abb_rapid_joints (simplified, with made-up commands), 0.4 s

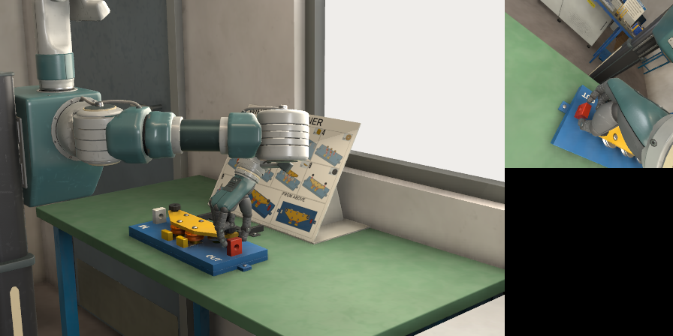R joints 91 47 -106 108 117 -94 -121, 375 -157 63, 2 0 -100, -100 0 -2, 23, tips 16 20 124, 15 73 125, 7 43 69, -10 41 60, -22 40 55. Torso joints 662. Base. Camera -572 -1427 602, 60 76 -23, 78 -62 -2
MoveAbsJ [91.1,47.0,-105.6,108.1,116.6,-94.2,-121.4], v10, fine, tool0;
g_MoveTo 23.1;
Set_thumb [15.6,19.9,124.3];
Set_index [15.0,73.1,125.0];
Set_middle [6.7,42.9,69.3];
Set_ring [-10.0,41.5,60.1];
Set_little [-21.9,40.3,54.7];
Set_torso [662.4];
Set_base [0.0,0.0,0.0];

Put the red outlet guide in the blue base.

MoveAbsJ [98.9,48.7,-102.2,113.2,124.8,-99.0,-115.9], v200, fine, tool0;
g_MoveTo 34.2;
Set_thumb [14.5,10.8,124.3];
Set_index [15.0,82.4,125.0];
Set_middle [5.7,43.9,73.3];
Set_ring [-9.9,39.5,64.1];
Set_little [-21.5,39.6,59.3];
